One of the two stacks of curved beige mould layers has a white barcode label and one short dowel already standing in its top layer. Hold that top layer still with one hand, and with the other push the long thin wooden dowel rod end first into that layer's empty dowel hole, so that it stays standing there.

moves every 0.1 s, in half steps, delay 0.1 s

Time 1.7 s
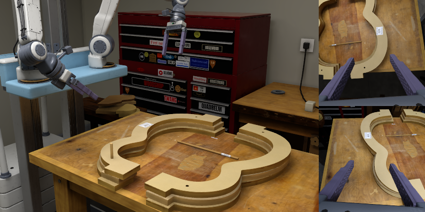C518 R437591556555567550566501425080e388488564 L515571638484591461429517568080e458484670

L568578386517564464500
L568582386515562463490
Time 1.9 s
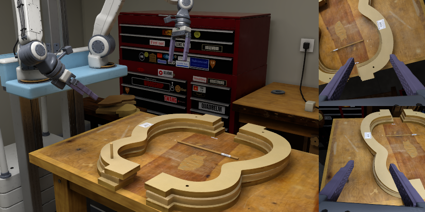C518 R437591556555567550566501425080e388488564 L521578629487594468445520581080e465487665

L570586385514560461500
L570590385512558459493
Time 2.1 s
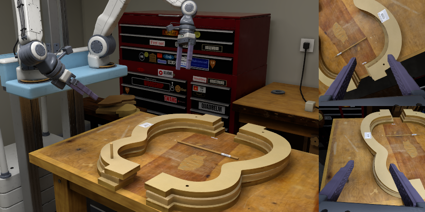C518 R437591556555567550566501425080e388488564 L526585619492596474462521590070e470490659

L570592385510556460500
L569594388510554460493
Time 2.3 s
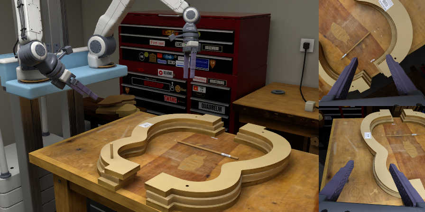C518 R437591556555567550566501425080e388488564 L532593610498598479480521596063e475495652

L569596390508554461500
L567598390507554459493
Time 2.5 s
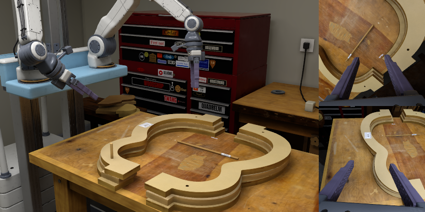C518 R437591556555567550566501425080e388488564 L538600601506598481497519598056e479501645

L566602393505554457500
L564604393505554457495
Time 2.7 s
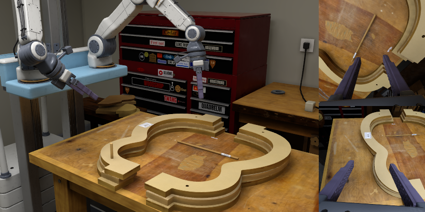C518 R437591556555567550566501425080e388488564 L543609592514597481515517597049e483507638

L563608396502554456500
L561610398502556456500
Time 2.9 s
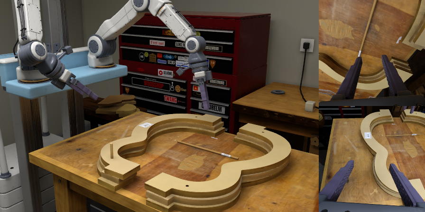C518 R437591556555567550566501425080e388488564 L548618583523595480532512594044e486515632

L558612408501552458500
L552614415500546463500
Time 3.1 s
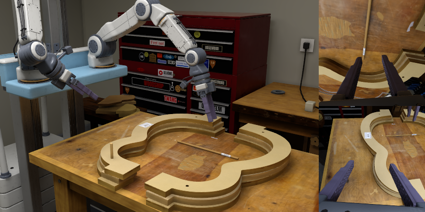C518 R437591556555567550566501425080e388488564 L553627574530592476547507588044e488524627

L543606430500534471500
L533594447499520482500
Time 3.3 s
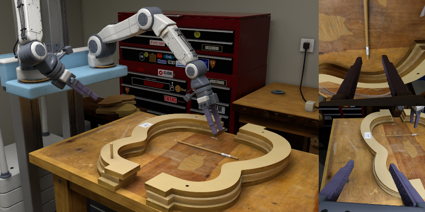C518 R437591556555567550566501425080e388488564 L557637568536589473558502582044e491534623

L524574466
L516554481498504494500
